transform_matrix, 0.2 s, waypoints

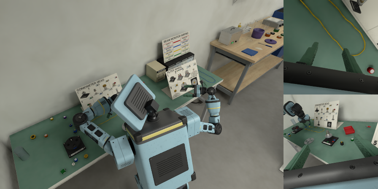R 360 -439 268, 60 78 -19, 79 -61 -1, 110. L 514 207 116, 25 30 -92, 76 -65 0, 60. Base. Camera -486 342 1236, 67 -30 -68, -41 -91 -1
right matrix: 0.124 0.791 0.600 0.360 0.149 -0.612 0.776 -0.439 0.981 -0.006 -0.194 0.268; gripper: 0.110
left matrix: 0.596 0.763 0.250 0.514 0.703 -0.646 0.298 0.207 0.389 -0.001 -0.921 0.116; gripper: 0.060
base: 0.000 0.000 0.000

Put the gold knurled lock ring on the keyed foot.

right matrix: 0.124 0.790 0.600 0.360 0.150 -0.613 0.776 -0.439 0.981 -0.006 -0.194 0.269
left matrix: 0.596 0.763 0.250 0.514 0.703 -0.646 0.297 0.208 0.388 -0.001 -0.922 0.116
base: 0.019 0.027 0.023
